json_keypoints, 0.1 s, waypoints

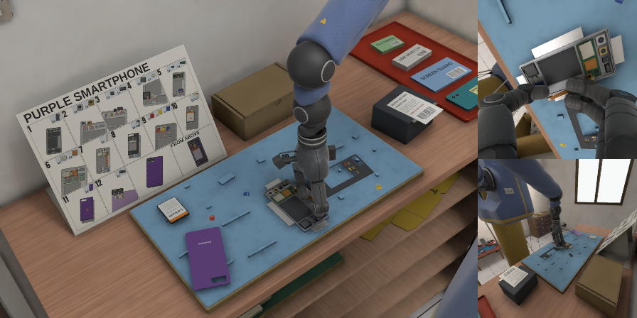R 572 -31 33, -5 4 -100, 84 -53 -6, 25, tips 0 -25 159, 15 23 160, -15 23 160. Camera -46 645 1034, 58 -45 -68, -67 -74 -8
{"arm": {"points": [578.2, -35.0, 152.4, 553.2, -18.8, 34.0, 591.1, -42.7, 31.2], "thumb": [0.0, -24.9, 159.0], "index": [15.2, 22.5, 160.0], "middle": [-15.2, 22.5, 160.1]}}

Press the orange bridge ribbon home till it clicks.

{"arm": {"points": [577.8, -34.8, 149.7, 552.9, -18.9, 31.2, 590.5, -42.6, 28.5], "thumb": [0.0, -24.6, 158.9], "index": [15.2, 22.4, 160.1], "middle": [-15.2, 22.4, 160.1]}}
